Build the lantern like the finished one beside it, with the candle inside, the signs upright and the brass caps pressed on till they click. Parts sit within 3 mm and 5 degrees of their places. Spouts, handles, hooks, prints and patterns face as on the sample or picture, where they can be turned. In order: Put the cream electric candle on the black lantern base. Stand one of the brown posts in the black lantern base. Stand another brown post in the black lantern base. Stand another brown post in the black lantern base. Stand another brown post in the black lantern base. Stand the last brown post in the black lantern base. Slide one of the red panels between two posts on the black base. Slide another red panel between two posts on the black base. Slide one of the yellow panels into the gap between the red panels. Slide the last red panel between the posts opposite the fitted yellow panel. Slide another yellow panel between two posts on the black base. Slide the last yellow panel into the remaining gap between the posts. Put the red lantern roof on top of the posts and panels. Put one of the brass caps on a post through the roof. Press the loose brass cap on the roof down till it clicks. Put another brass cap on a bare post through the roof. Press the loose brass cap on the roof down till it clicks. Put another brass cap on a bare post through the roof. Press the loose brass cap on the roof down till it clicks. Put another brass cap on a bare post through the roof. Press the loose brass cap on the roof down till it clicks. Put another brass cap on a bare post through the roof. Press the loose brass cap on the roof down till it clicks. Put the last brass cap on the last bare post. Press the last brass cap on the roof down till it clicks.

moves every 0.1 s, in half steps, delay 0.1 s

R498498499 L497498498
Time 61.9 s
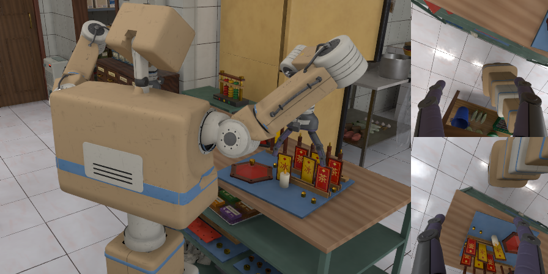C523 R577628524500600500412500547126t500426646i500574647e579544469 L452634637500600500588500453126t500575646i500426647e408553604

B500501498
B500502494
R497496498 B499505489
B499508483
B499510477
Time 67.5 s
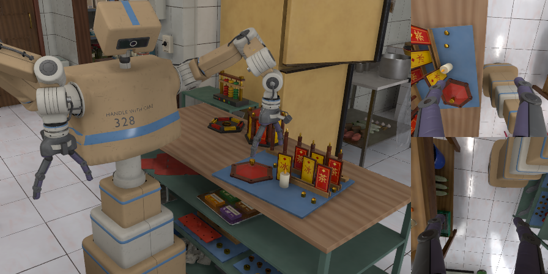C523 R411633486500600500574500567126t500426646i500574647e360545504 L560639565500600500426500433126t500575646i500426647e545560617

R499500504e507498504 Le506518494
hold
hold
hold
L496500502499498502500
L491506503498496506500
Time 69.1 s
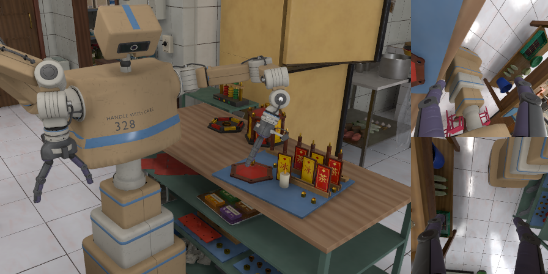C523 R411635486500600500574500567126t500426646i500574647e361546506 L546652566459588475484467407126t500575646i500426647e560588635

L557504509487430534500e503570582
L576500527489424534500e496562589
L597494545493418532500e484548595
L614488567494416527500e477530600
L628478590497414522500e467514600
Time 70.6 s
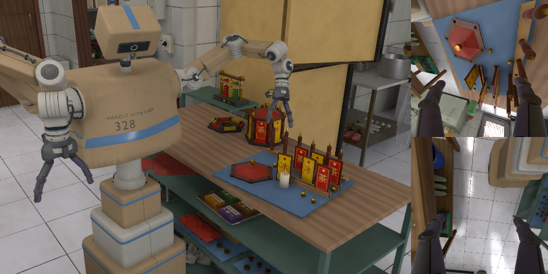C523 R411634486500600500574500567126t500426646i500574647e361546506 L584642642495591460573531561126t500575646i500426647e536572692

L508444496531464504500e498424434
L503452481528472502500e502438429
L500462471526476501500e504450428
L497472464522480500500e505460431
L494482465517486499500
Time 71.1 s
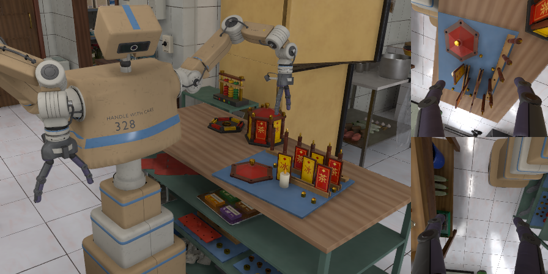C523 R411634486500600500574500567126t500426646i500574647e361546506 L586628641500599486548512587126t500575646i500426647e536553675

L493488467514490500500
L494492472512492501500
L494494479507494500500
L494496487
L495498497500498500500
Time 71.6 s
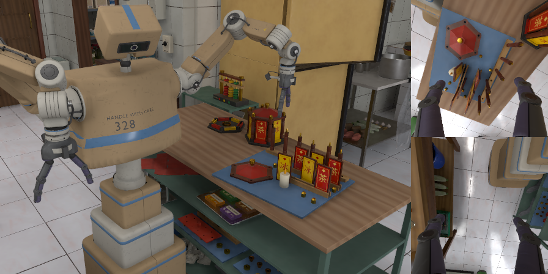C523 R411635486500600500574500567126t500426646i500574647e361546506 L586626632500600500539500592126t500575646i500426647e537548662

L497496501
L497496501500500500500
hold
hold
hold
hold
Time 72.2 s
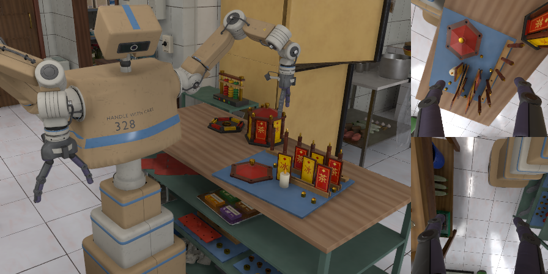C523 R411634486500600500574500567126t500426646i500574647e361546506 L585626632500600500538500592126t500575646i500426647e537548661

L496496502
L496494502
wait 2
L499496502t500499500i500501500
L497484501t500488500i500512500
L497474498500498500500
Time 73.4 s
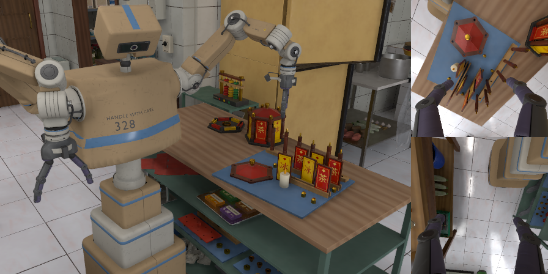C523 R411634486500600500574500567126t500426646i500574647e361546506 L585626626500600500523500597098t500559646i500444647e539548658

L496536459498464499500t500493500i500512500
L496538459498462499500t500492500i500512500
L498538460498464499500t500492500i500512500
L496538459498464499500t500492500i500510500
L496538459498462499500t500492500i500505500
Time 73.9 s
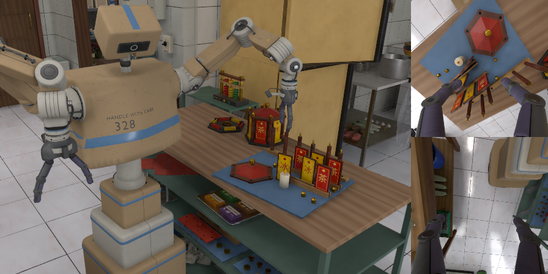C523 R411634486500600500574500567126t500426646i500574647e361546506 L585637615500600501489499599071t500548646i500461647e545554653

L496538459498462499500t500492500i500504500
L498536460499464502500t500490500
L498536460499464502500t500496500i500508499
L496538459498464499500t500484497i500526493
L497540462498466499500t500495499i500507499
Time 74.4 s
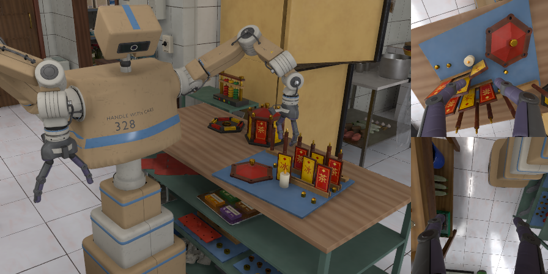C523 R411634486500600500574500567126t500426646i500574647e361546506 L585648603499600501455499589051t500536646i500468647e551561644

L496546466498468499500t500499500i500494501
L499556473498474499500i500485503
L498562482498484499500
L498554492498492499500
L498534499
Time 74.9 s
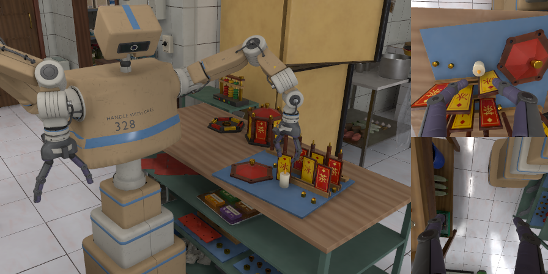C523 R411635486500600500574500567126t500426646i500574647e361546506 L584663595500600500434500575046t500533646i500469646e555570636

L499516502
L497502501500500500500
hold
hold
hold
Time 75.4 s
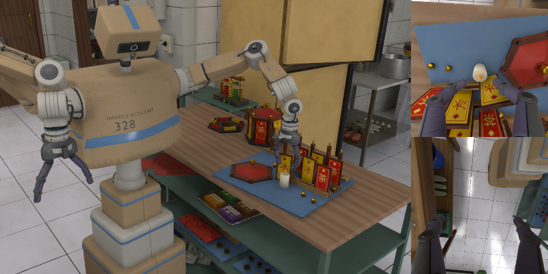C523 R411635486500600500574500567126t500426646i500574647e361546506 L584668594500600500433500574048t500533646i500468646e556572635

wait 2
L499510504
L500524507
L499536504
L499542502
L499538502
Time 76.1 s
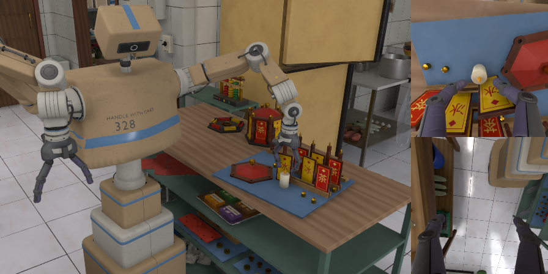C523 R411634486500600500574500567126t500426646i500574647e361546506 L584673595500600500433500574048t500533646i500468646e557575635

L499530502
L498516503
hold
hold
hold
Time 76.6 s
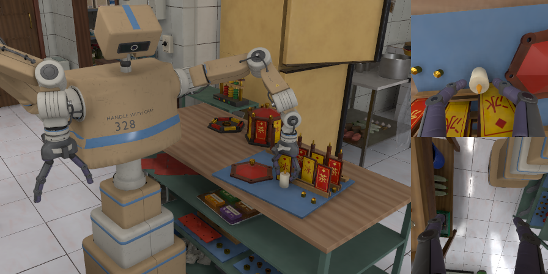C523 R411634486500600500574500567126t500426646i500574647e361546506 L584680595500600500433500574048t500533646i500468646e558579634

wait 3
Lt500489500i500511500
Lt500497500i500505500
Lt500497500
Lt500495500i500505500
Lt500495500
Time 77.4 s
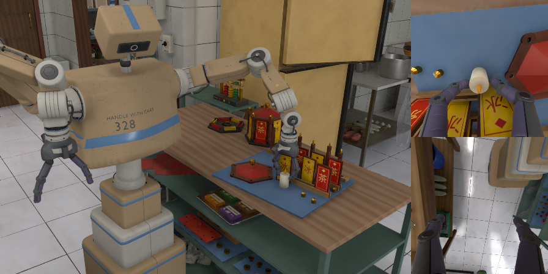C523 R411635486500600500574500567126t500426646i500574647e361546506 L584680595500600500433500574038t500528646i500474646e558579634

Lt500495500
Lt500498499i500504499
Lt500493497i500511496
Lt500488496i500518494
Lt500487496i500519493
L497488501t500487496
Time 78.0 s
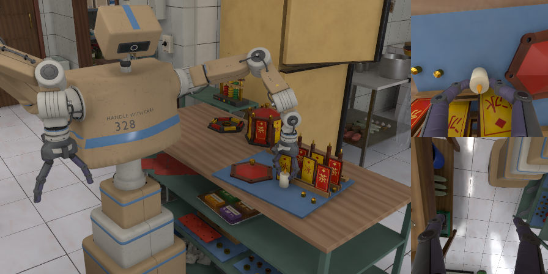C523 R411635486500600500574500567126t500426646i500574647e361546506 L584680595500600500433500574030t500524645i500477646e558579634

L497470501i500519494
L499444502
L499414502
L498396503
L496394507
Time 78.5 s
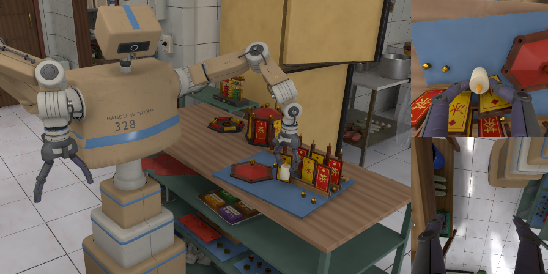C523 R411634486500600500574500567126t500426646i500574647e361546506 L585669595500600500433500574029t500523645i500477646e556573636

L492404516
L484420531
L478442550
L472460568
L465480582
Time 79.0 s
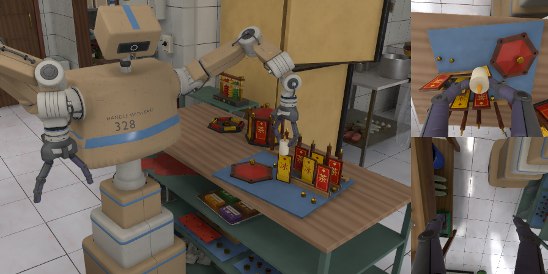C523 R411635486500600500574500567126t500426646i500574647e361546506 L582647601500600500433500574029t500523645i500477646e550560645

L460494596e479496592
L457504604e468492594
L455506604e462496593
L453506606e454496587
L453506606e445496583
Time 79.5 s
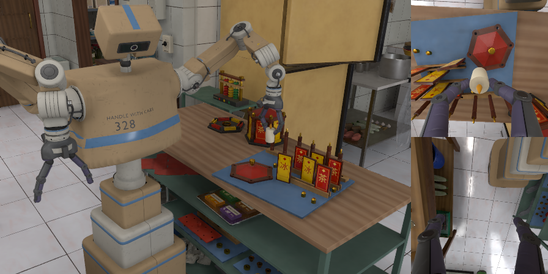C523 R411634486500600500574500567126t500426646i500574647e361546506 L571645626501600499433501574029t500523645i500477646e543559671

L455506604e436492575
L456506605e430494569
L458506607e426496564
L460506608
L463504610e422504552
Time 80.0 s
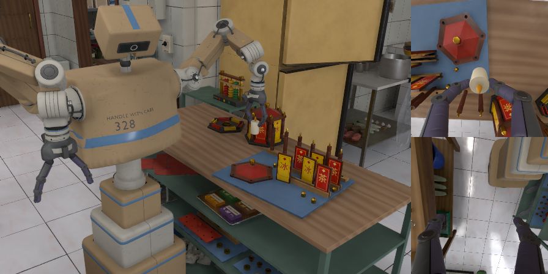C523 R411634486500600500574500567126t500426646i500574647e361546506 L559648654500600499433501574029t500523645i500477646e525559693

L464504608e423506543
L467506608
L471506608
L473504612
L474504610
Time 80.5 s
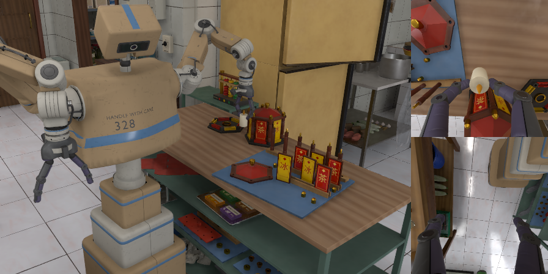C523 R411634486500600500574500567126t500426646i500574647e361546506 L550650683500600499433501574029t500523645i500477646e504560704

L478504608
L482504610
L483504611
L485504613
L487504614
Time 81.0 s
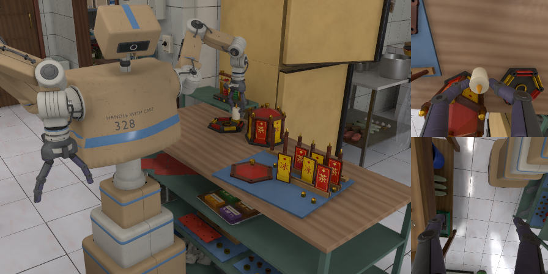C523 R411634486500600500574500567126t500426646i500574647e362546506 L545652712500600499433501574029t500523645i500477646e494561706

L488504615
L487504614
L487504614
L487506609
L488510608503498499500
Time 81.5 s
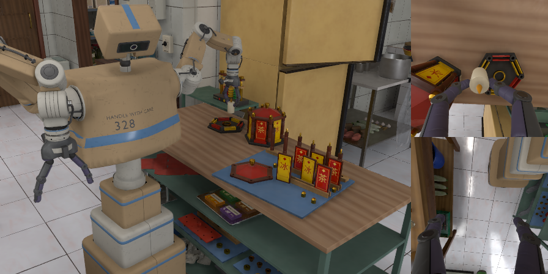C523 R411634486500600500574500567126t500426646i500574647e361546506 L541655742500600499433501574029t500523645i500477646e501566708

L491522593
L495540569503500499500
L497546544
L499540519
L501528506
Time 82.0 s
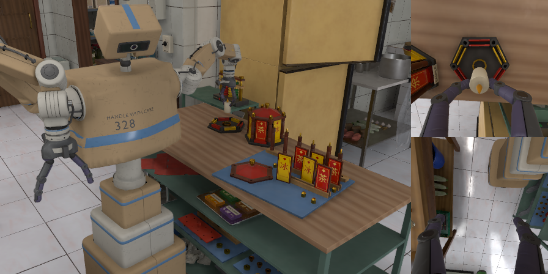C523 R411634486500600500574500567126t500426646i500574647e361546506 L538663764500600499433501574029t500523645i500477646e514582710

hold
hold
hold
hold
hold
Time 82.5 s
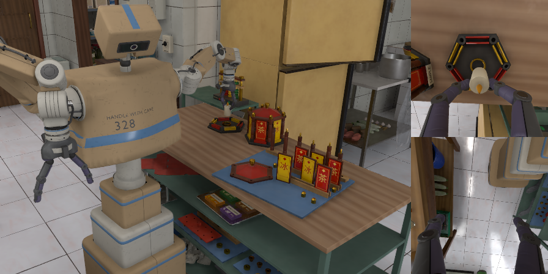C523 R411634486500600500574500567126t500426646i500574647e361546506 L538667764500600500433500574029t500523645i500477646e515585711

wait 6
L498504496
L497514493
L494526491
L494534491
L496530492
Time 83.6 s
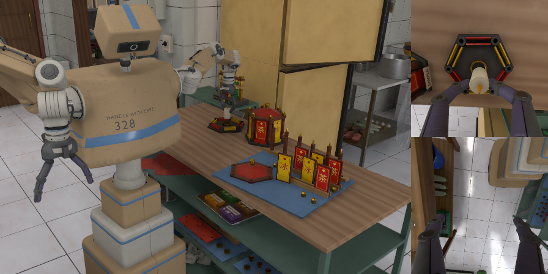C523 R411634486500600500574500567126t500426646i500574647e362546506 L538672763500600500433500574029t500523645i500477646e514586711

L497520493
L498508496
L497502498
L498502499
L498504499
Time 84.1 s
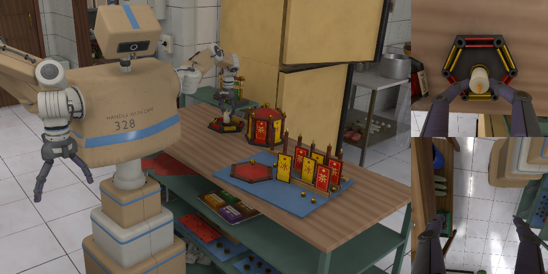C523 R411634486500600500574500567126t500426646i500574647e362546506 L537676762500600500432500574029t500523645i500477646e512588712

L498508499
L498510499
L498512499
L498512499
hold
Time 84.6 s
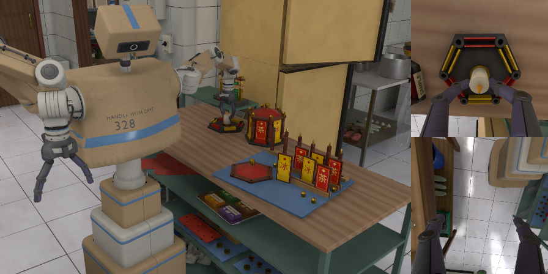C523 R411634486500600500574500567126t500426646i500574647e362546506 L538680762500600500433500574029t500523645i500477646e512590712

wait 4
L497500501t500494498i500510497
Lt500500499i500501500
Lt500502500i500498500
Lt500504500i500496500
Lt500508501i500492500
Lt500508501i500492500
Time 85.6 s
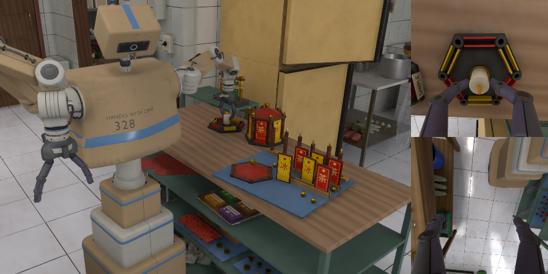C523 R411634486500600500574500567126t500426646i500574647e362546506 L537680762500600500433500574034t500526645i500475646e513591712

Lt500505500i500495500
Lt500501500
hold
hold
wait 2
L498488499
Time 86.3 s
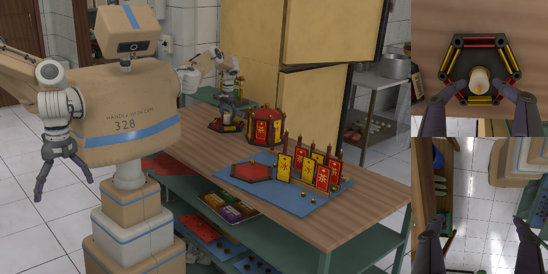C523 R411634486500600500574500567126t500426646i500574647e362546506 L537680762500600500433500574047t500532646i500468646e513591712

L498472499
L498460499
L498456499
L498466499
L498482499
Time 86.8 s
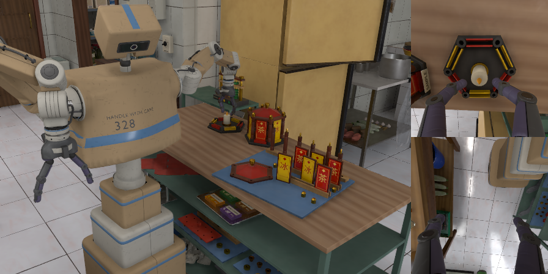C523 R411634486500600500574500567126t500426646i500574647e362546506 L538673762500600500433500574047t500532646i500468646e512586712

hold
hold
hold
L498480499t500495500i500505500
L498460499
L498434496
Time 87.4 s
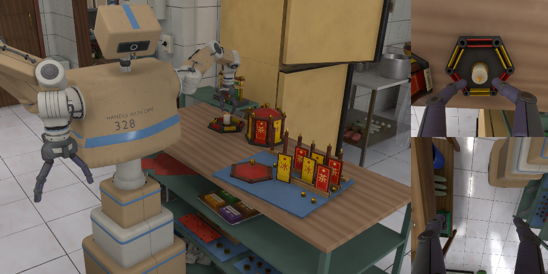C523 R411634486500600500574500567126t500426646i500574647e362546506 L538670762500600500433500574046t500531646i500469646e512584711

L499416490500502500500t500495500i500505500
L506414477501504498500i500505500
L512430460499504497500t500496499i500507499
L519448443499506497500t500485495i500523492
L527466427499508497500t500494499i500509498
